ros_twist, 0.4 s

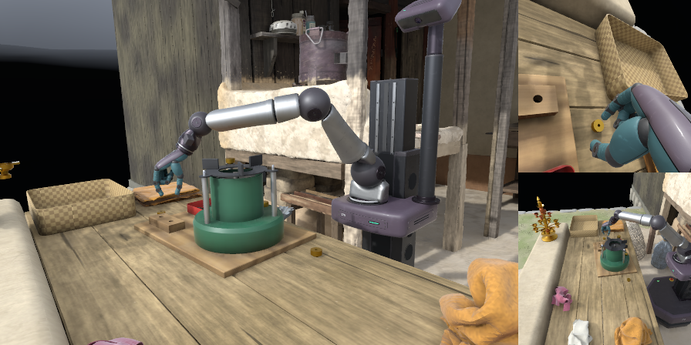R 636 -343 87, 0 0 -100, 79 -61 0, 20, tips 15 23 124, 15 72 125, 7 44 74, -10 40 66, -21 39 60. Base. Camera 1136 675 347, -64 -74 -19, -75 66 -4

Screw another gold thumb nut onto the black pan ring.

twist: {linear: {x: 0.023, y: -0.072, z: -0.080}, angular: {x: -0.01, y: 0.01, z: 0.22}}
gripper: {position: 0.020}
thumb: {thumb_x: 0.000, thumb_y: 0.000, thumb_z: 0.000}
index: {index_x: 0.000, index_y: 0.000, index_z: 0.000}
middle: {middle_x: 0.000, middle_y: 0.000, middle_z: 0.000}
ring: {ring_x: 0.000, ring_y: 0.000, ring_z: 0.000}
little: {little_x: 0.000, little_y: 0.000, little_z: 0.000}
cmd_vel: {linear: {x: 0.000, y: 0.000}, angular: {z: 0.000}}
